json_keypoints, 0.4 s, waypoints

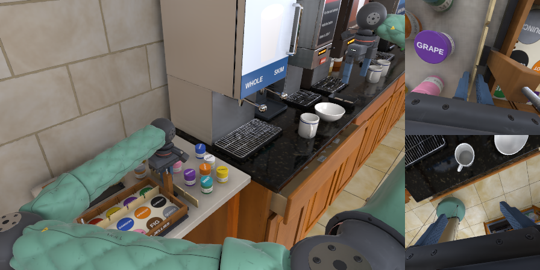R 508 -538 329, 0 0 -100, 0 -100 0, 110. L 732 162 30, 0 0 -100, -18 98 0, 16. Base. Camera 6 503 717, 70 -48 -53, -58 -82 -2
{"right": {"points": [508.5, -538.6, 448.8, 508.2, -473.5, 328.8, 508.2, -603.5, 328.7]}, "left": {"points": [732.3, 161.6, 149.6, 728.9, 179.4, 29.6, 735.4, 144.0, 29.6]}, "base": [0.0, 0.0, 0.000]}

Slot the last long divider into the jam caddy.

{"right": {"points": [508.2, -538.4, 448.9, 508.0, -473.4, 328.9, 508.0, -603.4, 328.9]}, "left": {"points": [733.0, 161.5, 150.3, 730.9, 171.5, 30.3, 734.5, 151.8, 30.3]}}
